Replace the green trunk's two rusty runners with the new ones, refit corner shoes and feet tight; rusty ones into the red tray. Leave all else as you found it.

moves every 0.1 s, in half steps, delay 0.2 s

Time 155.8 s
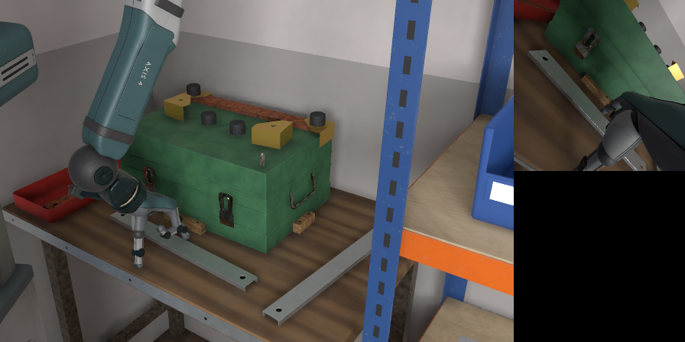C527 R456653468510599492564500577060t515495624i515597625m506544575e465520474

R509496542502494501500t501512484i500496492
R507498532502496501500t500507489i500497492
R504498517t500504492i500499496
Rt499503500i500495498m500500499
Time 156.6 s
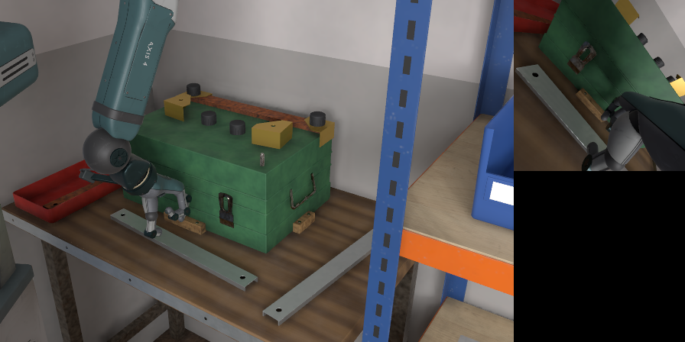C527 R458651477510599493560500580029t516516608i516578608m506544574e461516478

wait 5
R512512489500504500500
R520524480498508499500
R520530480500508500500
R513528488500506500500
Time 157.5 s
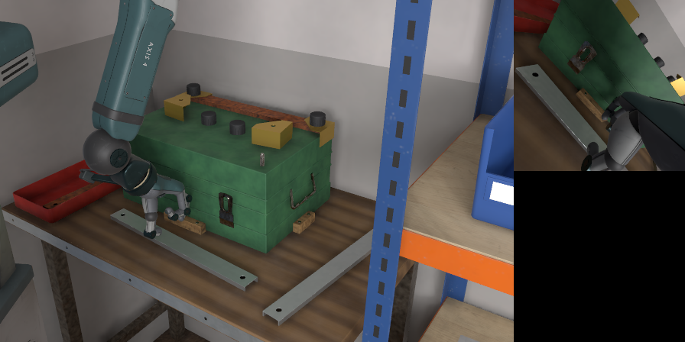C527 R460653476510599492562500579030t516516607i516578608m506544574e463518475

R508526494
R503524497
R501518498
R500512500
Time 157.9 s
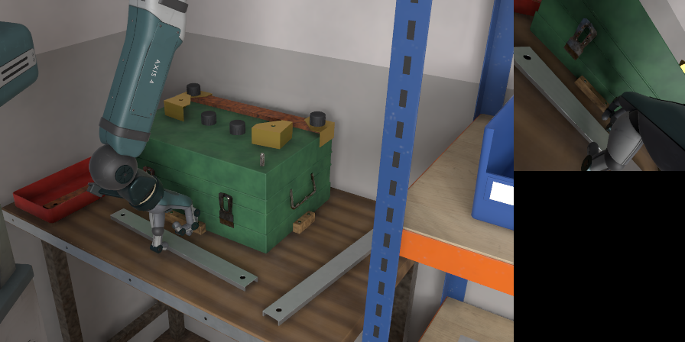C527 R462659474509599492564500576030t516516607i516578608m506544574e465523473

R500506500
hold
hold
Rt501504499i501495500
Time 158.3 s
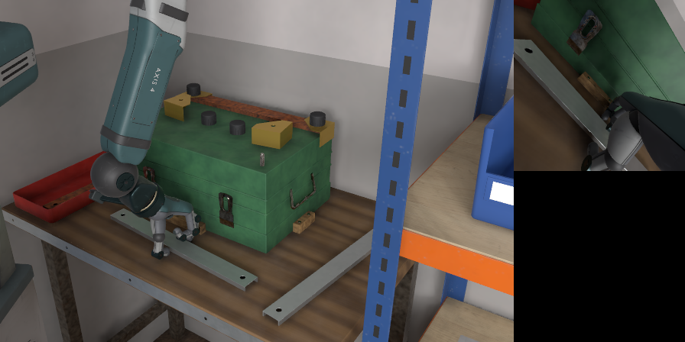C527 R462661474510599492565500576030t516516607i516578607m506544574e465525473

hold
Rt501505499
Rt500504500i500496501
Rt500503500i500496501
Ri500496501
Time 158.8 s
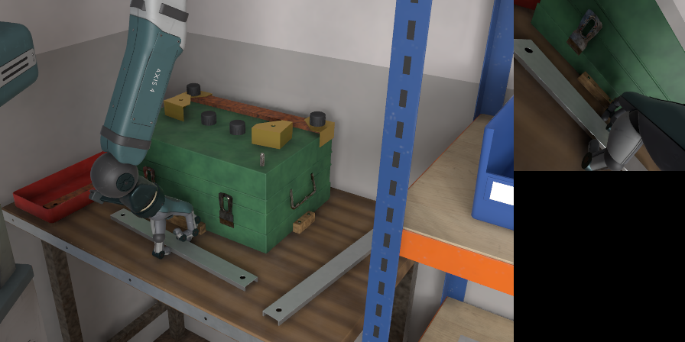C527 R462661474510599492564500576023t517520606i517574607m506544574e465525473

Rt500497500i501495500
Rt500497500i500500501
Rt500502499i500497499m500500499
Rt500508498i501494497m501500497
